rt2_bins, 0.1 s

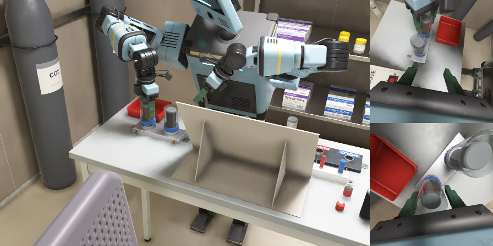R 465 -195 973, 0 0 -100, 61 79 0, 65. L 413 -2 1054, 0 -58 -82, -100 0 1, 64. Base. Camera 1594 436 1693, -79 -33 -52, -40 92 2

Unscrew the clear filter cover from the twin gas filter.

0 128 128 128 128 128 85 105 128 128 128 128 128 128 107 128 128 128
